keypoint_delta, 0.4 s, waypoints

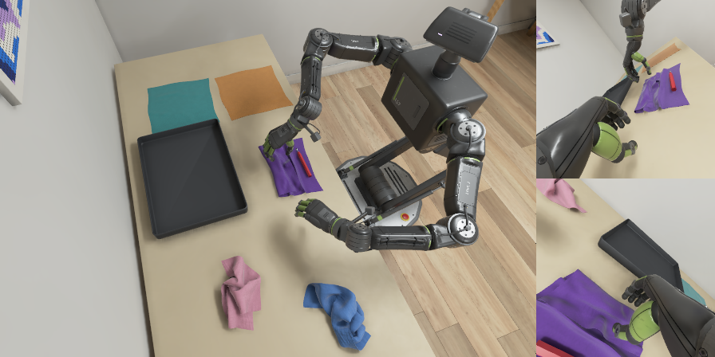R 49 987 707, 1 100 -1, -94 1 -34, 47, tips 15 17 124, 21 78 125, 4 80 125, -12 78 122, -27 80 109. L 143 991 471, -30 90 31, 64 43 -64, 32, tips 15 -24 125, 21 -70 126, 4 -70 125, -13 -71 122, -28 -73 109. Base. Camera 1835, 0 85 52, 100 0 0

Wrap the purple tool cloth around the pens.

R555509507485501495508500503t500506500i500492500m500491500r500492500l500492500 L500500500503502497497498503t500500500i500500500m500500500l500500500 B500500500
